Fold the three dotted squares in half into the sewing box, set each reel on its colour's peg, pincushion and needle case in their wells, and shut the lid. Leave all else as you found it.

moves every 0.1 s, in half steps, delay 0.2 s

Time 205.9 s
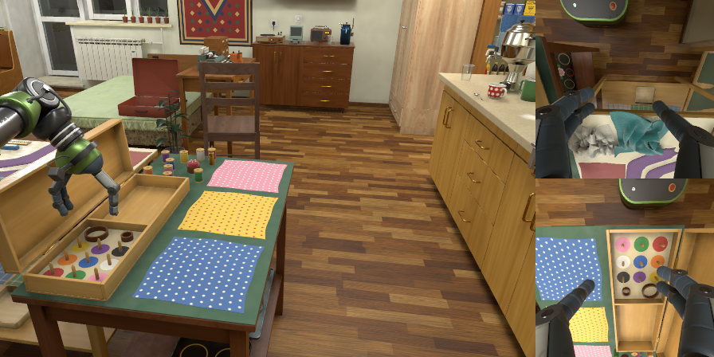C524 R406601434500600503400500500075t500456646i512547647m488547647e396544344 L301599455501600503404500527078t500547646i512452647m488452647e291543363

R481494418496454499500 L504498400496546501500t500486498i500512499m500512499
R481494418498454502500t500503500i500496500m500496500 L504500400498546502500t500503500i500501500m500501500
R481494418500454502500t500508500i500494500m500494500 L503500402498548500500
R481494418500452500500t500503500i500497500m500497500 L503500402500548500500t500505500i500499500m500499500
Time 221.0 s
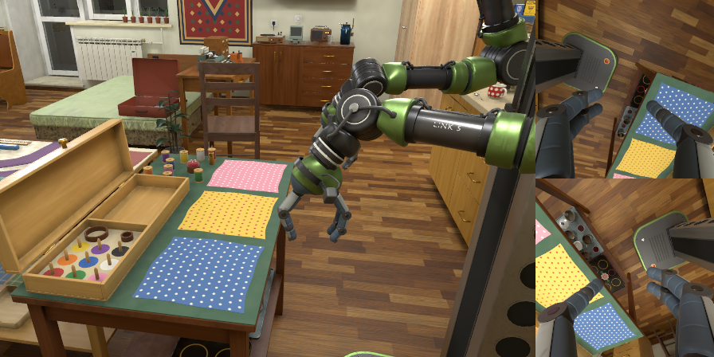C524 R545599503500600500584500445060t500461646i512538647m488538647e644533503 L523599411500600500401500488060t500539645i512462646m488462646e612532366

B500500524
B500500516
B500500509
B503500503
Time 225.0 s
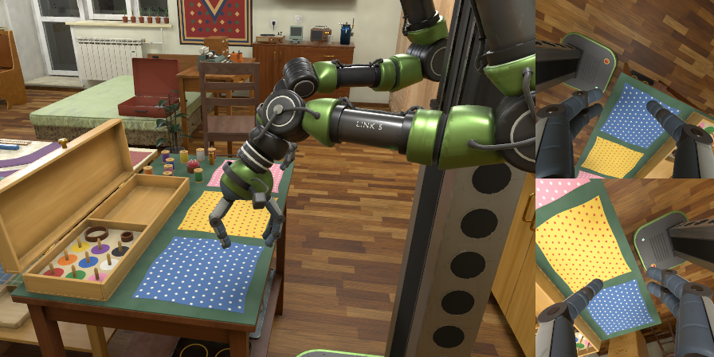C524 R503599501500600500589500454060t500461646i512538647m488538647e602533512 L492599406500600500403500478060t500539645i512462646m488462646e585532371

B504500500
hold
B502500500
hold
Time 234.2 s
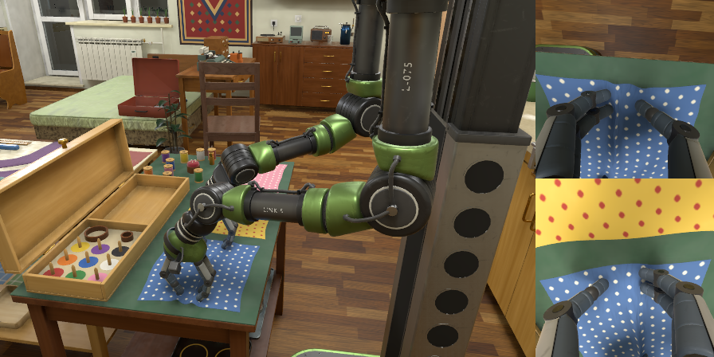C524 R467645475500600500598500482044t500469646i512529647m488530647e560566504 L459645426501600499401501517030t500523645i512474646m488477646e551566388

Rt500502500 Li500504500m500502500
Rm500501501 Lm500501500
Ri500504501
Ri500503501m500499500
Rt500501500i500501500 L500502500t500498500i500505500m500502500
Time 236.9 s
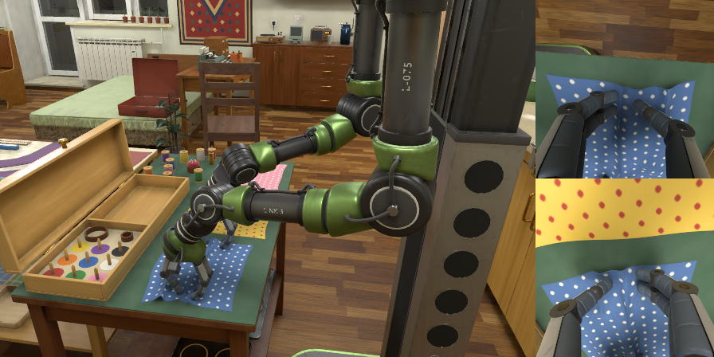C524 R467645475500600500598500482032t500475646i512523647m488524647e561566504 L458645426499600500401499517020t500520646i512483646m488482647e552566388

Rt500504500i500496500m500496500 Lt500495500i500503501m500504501
Rt500505500i500495500m500495500 Li500504500m500505500
Rt500506500m500494500 L504504500t500494500i500505500m500505500
R502504500t500506500i500494500m500494500 Lt500494500i500506500m500506500
Rt500506500i500494500m500494500 Lt500494500m500506500
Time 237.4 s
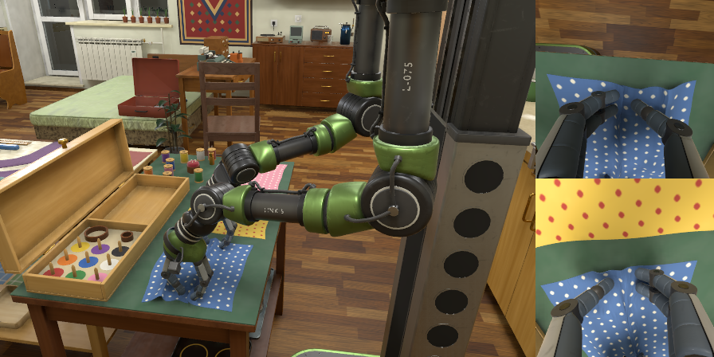C524 R467645475500600500598500482027t500477646i512522647m488521647e561566504 L459645426500600500401500517014t500516646i512485647m488484647e552566388

Rt500506500i500494500m500494500 Lt500494500i500506500m500506500
R500504500t500506499i500499499m500494499 Lt500494499i500507499m500502499
Rt500506499m500494499 L498506500500500500500t500494499i500507499
Rt500506500m500495500 Lt500494500i500502499
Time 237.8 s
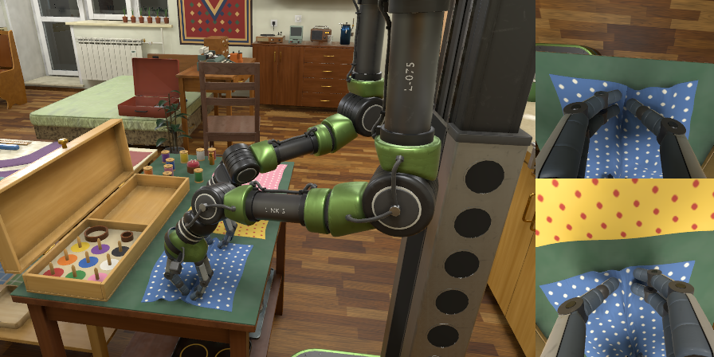C524 R468645475500600500598500482015t500485646i512520647m488514647e561566504 L459645426500600500401500517004t500509646i512488648m488487648e552566388

Rm500496500 Lt500495500
Rt500505500i500501500m500496500 Lt500497500i500503499
Rt500506500m500494500 Lt500491495i500512496m500509497
Rt500506500m500497500 Lt500480487i500521491m500518492
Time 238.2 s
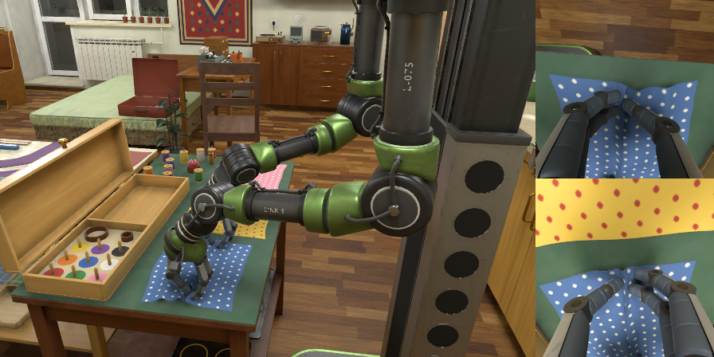C524 R467645475500600500598500482009t500490646i512520646m488511647e561566504 L459645426500600500401500517000t500504646i512487647m488488647e552566388

R500502500502500500500t500506500m500499500 Lt500472479i500529486m500525487
Rt500507497i500495499m500493497
Rt500518489i500485495m500483492
Rt500527481i500476491m500474487 Lt500475482
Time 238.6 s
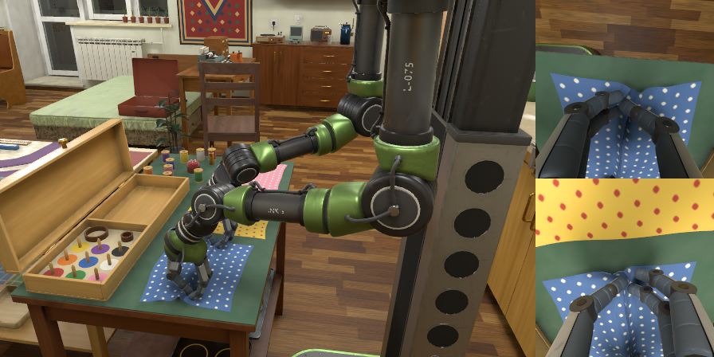C524 R467645475500600500598500483003t500496646i512521646m488510647e561566504 L459645426500600500401500517000t500501643i512490646m488491645e552566388

Rt500527480i500478491m500473486
Rt500525482i500485493
R500502502
hold
Rt500520486i500489495m500478489 Lt500480486i500522490m500518491
R504502500500500498500t500500496i500502500m500496496 L504504500500500498500t500500497i500505497m500502498
Rt500476502i500517503m500517500 Lt500524502i500484500m500483501
R504502500t500469503i500523504m500524501 L504502500t500531503i500477501m500475502
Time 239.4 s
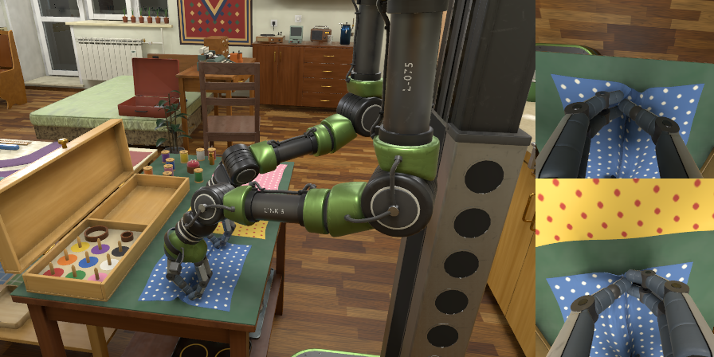C524 R467645475500600500598500482000t500500643i512510643m488508646e561566504 L459645426500600500401500517000t500501643i512490646m488491645e552566388

Rt500466503i500521503m500527501 Lt500533503i500473502m500474502
Rt500475501i500514501m500521501 Lt500523501i500477501m500478501
Rt500482500i500509500m500511500 Lt500516500i500483500m500484500
Rt500488500i500507500m500503500 Lt500511500i500487500
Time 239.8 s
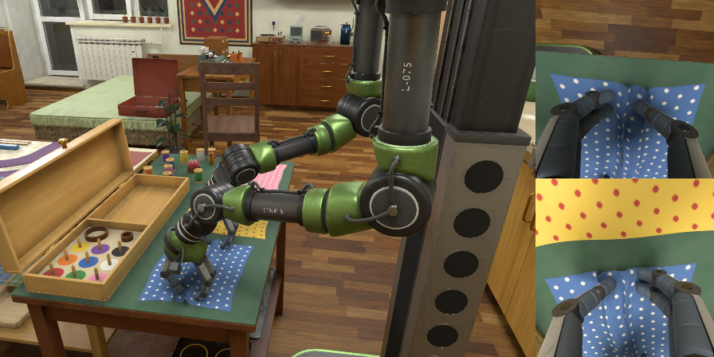C524 R468645475501600500598499482042t500471645i512529646m488530646e561566504 L459645426501600500401501517041t500530645i512471646m488471646e552566388

Rt500496500i500502500m500501500
Rt500511499i500492499m500493499 Lt500495500i500504500m500505500
Rt500524495i500482497m500484497 Lt500481496i500517498m500517498
Rt500535489i500474493m500475494 Lt500469490i500527495m500527495
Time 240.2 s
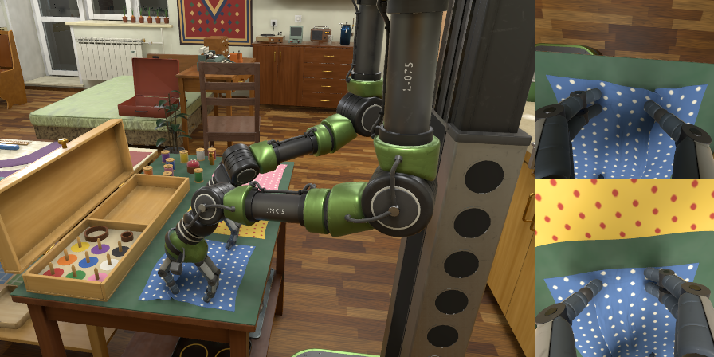C524 R468646475501600500598499483057t500461645i512534646m488535646e561566504 L460645425501600500401501517059t500536645i512460646m488460646e552566388

Rt500527491i500479494m500479495 Lt500470489i500527494m500527494
Rt500486505i500512503m500509503 Lt500482494i500518496m500519496
Rt500475509i500521506m500519505 Lt500525508i500485504m500484504
hold
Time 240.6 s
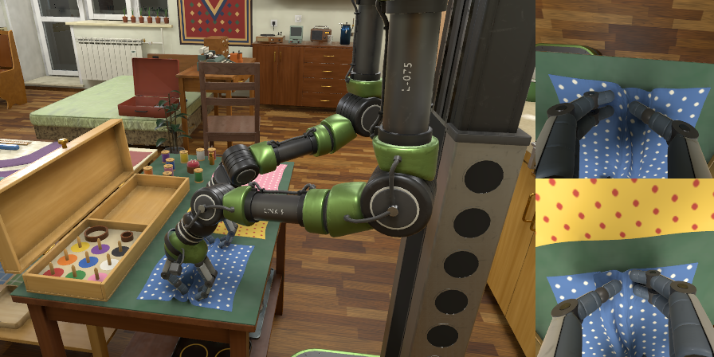C524 R468646475501600500598499482001t500493636i512510640m488513641e561566504 L459646426501600500401501517003t500506636i512485641m488486642e552566388

Rt500489502i500512502m500511502
Rt500491501i500508501m500507501 Li500490502m500489502
R500502502t500492501i500507501m500505501 Li500493501m500493501
R500498502t500493501 L502498500t500503501i500493501m500494501
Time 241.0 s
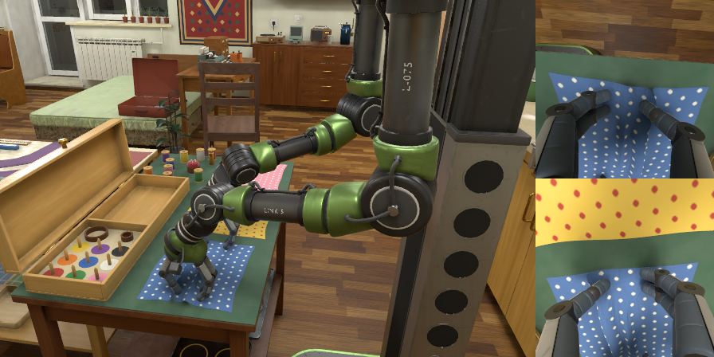C524 R468645475501600500598499482044t500470645i512530646m488531646e561566504 L459645426501600500401501517044t500532645i512471646m488471646e552566388

R500494502i500505500m500504500 L500494500m500494501
R498490500i500504500 L498490500i500494501m500495501
R496486500i500500499m500499500 L496486500i500499500m500499500
R496484500t500502500i500497500 L496486500t500500499i500502500m500502500
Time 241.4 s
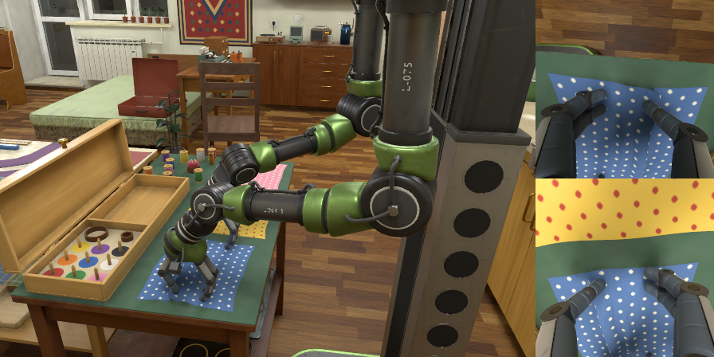C524 R467645475501600500598499483055t500463646i512536647m488535647e561566504 L459645426501600500401501517052t500534646i512465647m488465647e552566388

R498488500t500503500m500497500 L498488500t500499500i500503500
Rt500504499
L500496500
R500498500
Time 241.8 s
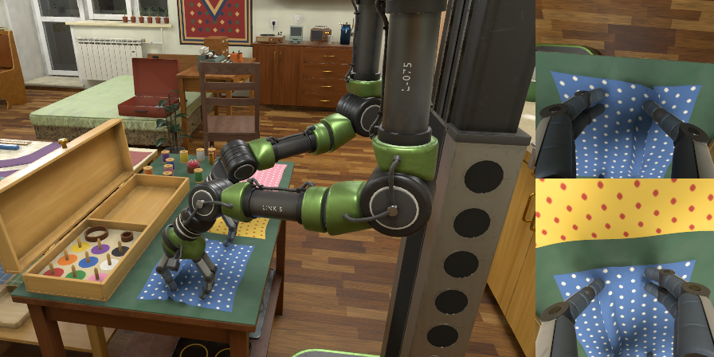C524 R467643475501600500598499482053t500464646i512534647m488534647e561566504 L458643426501600500401501517051t500534646i512466647m488466647e551566388

hold
hold
R500492500t500498500i500501500m500501500 L500492500t500501500i500499500
R498486500t500497500i500503500m500503500 L498486500t500503500i500498500m500498500
R496482500 L496482500
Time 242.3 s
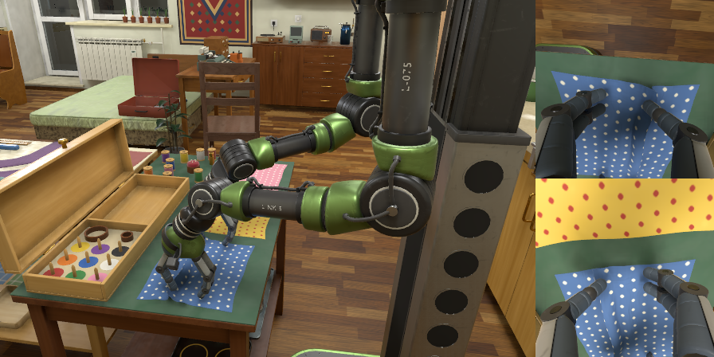C524 R466643475501600500598499482050t500466645i512533647m488533647e561566504 L458643426501600500401501517050t500534646i512466647m488466647e551566388

R494484503t500496500i500504500m500504500 L494484501t500504500i500497500m500497500
R488490503t500496500i500504500m500504500 L488488501t500504500i500496500m500496500
R480496502t500496500m500504500 L480494502
R474500503t500495500i500505500m500505500 L474500503t500506500i500494500m500494500
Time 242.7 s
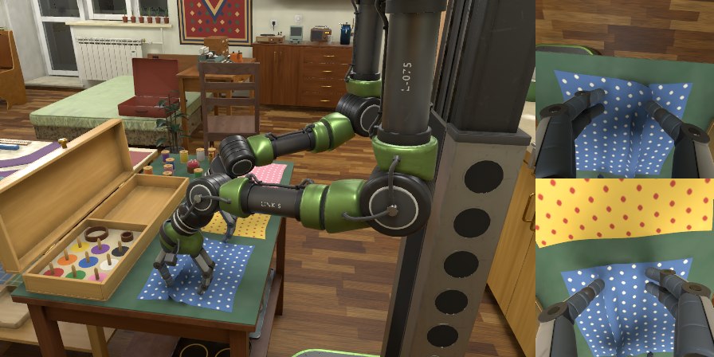C524 R465640475501600500598499482058t500462645i512537647m488537647e561566504 L457640426501600500401501517057t500538646i512464647m488464647e551566388

R470502504 L472504503t500503500i500496500m500496500
R472504503t500495500i500505500m500505500 L474506503t500505500i500495500m500495500
R478506503 L480506502
R488510501 L490510501
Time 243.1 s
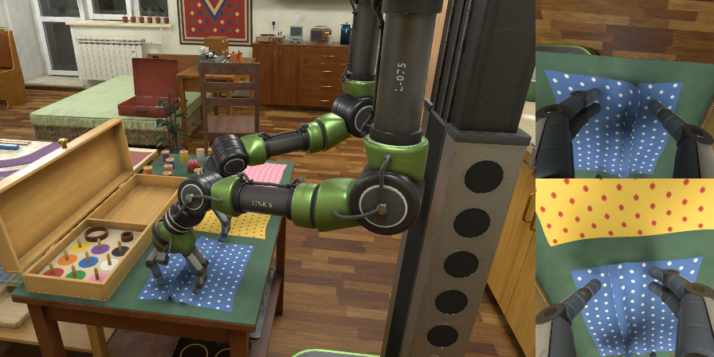C524 R461640476501600500598499483066t500458645i512541647m488541647e558567502 L453640426501600500401501517066t500542646i512459647m488459647e548566390

R496514500 L496512500
R500518500 L500518502
R502522500 L502522500
R502522500 L502522500
